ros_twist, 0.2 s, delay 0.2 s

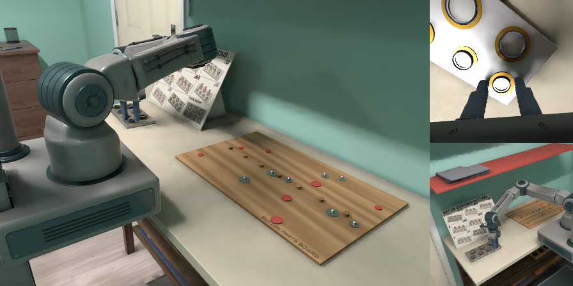R 333 458 29, 1 0 -100, 61 -79 0, 36. Base. Camera -82 -683 484, 52 74 -43, 83 -56 2

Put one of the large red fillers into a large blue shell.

twist: {linear: {x: 0.025, y: -0.108, z: 0.064}, angular: {x: 0.00, y: 0.00, z: -0.14}}
gripper: {position: 0.037}
cmd_vel: {linear: {x: 0.000, y: 0.000}, angular: {z: 0.00}}
